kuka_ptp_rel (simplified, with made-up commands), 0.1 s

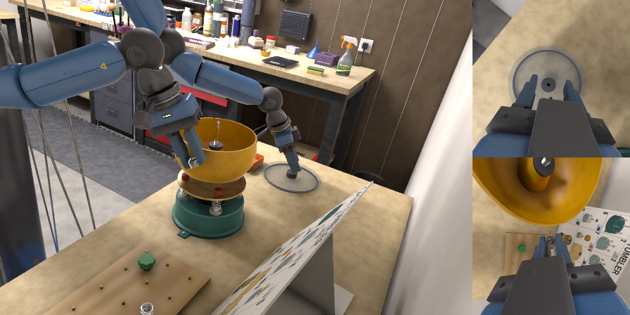R joints -30 15 100 0 -87 -85, 545 51 228, 39 23 -89, 81 37 46, 20. L joints 28 26 50 0 -46 -1, 614 501 57, 44 23 -87, 47 -88 0, 54. Torso joints 845. Camera 904 -464 572, -40 79 -47, 85 51 12

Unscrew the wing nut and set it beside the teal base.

R: PTP_REL {A1 -0.36, A2 -1.31, A3 -2.01, A4 0.17, A5 0.66, A6 3.57}
R: GRIP(0.9)
L: PTP_REL {A1 -0.06, A2 -0.06, A3 0.14, A4 -0.08, A5 -0.07, A6 0.09}
